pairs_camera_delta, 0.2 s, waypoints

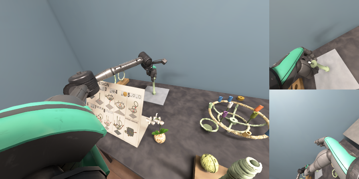R 424 -65 -47, -58 -43 69, 81 -40 43, 96, tips 15 -12 123, 21 106 124, 4 106 125, -13 107 122, -28 104 102. L 139 -74 712, 16 80 57, -35 59 -73, 19, tips 16 -31 123, 23 -65 124, 6 -65 124, -10 -40 64, -21 -39 58. Base. Head 48 28. Camera 521, -15 -80 -57

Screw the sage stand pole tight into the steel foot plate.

R: position x=+0 y=+0 z=+0 | L: position x=+0 y=+0 z=+0 rotation rx=+0.0 ry=+0.1 rz=+0.2 grip=+10 thumb thumb_x=+0 thumb_y=+6 thumb_z=+2 index index_x=+1 index_y=-3 index_z=+1 middle middle_x=+0 middle_y=-2 middle_z=+1 ring ring_x=+0 ring_y=+0 ring_z=+2 little little_x=+0 little_y=+0 little_z=+1 | base forward=+0 left=+0 turn_left=+0.0 | head pan=-0.1 tilt=+0.0
